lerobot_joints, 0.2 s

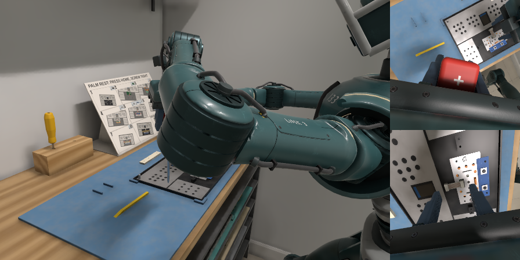R joints 83 5 -83 71 -98 94 -35, 504 23 62, -1 -1 -100, -98 -17 1, 52. L joints 121 65 -99 116 101 -77 21, 454 237 242, 37 -22 -90, -51 -86 0, 42. Torso joints 314. Base. Camera 31 737 458, 53 -78 -33, -81 -58 5
{"right_j1.pos": 83.4, "right_j2.pos": 5.3, "right_j3.pos": -83.5, "right_j4.pos": 70.6, "right_j5.pos": -98.2, "right_j6.pos": 94.0, "right_j7.pos": -35.3, "right_grip.pos": 47, "left_j1.pos": 121.2, "left_j2.pos": 64.8, "left_j3.pos": -99.5, "left_j4.pos": 115.5, "left_j5.pos": 101.0, "left_j6.pos": -77.2, "left_j7.pos": 21.0, "left_grip.pos": 38, "t1.pos": 314.4, "forward.pos": 0.0, "left.pos": 0.0, "turn_left.pos": 0.0}

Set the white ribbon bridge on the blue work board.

{"right_j1.pos": 82.7, "right_j2.pos": 5.3, "right_j3.pos": -83.9, "right_j4.pos": 70.6, "right_j5.pos": -98.8, "right_j6.pos": 93.0, "right_j7.pos": -35.2, "right_grip.pos": 47, "left_j1.pos": 121.3, "left_j2.pos": 64.9, "left_j3.pos": -99.4, "left_j4.pos": 115.5, "left_j5.pos": 101.1, "left_j6.pos": -77.3, "left_j7.pos": 21.0, "left_grip.pos": 29, "t1.pos": 314.6, "forward.pos": 0.1, "left.pos": 0.0, "turn_left.pos": 0.0}
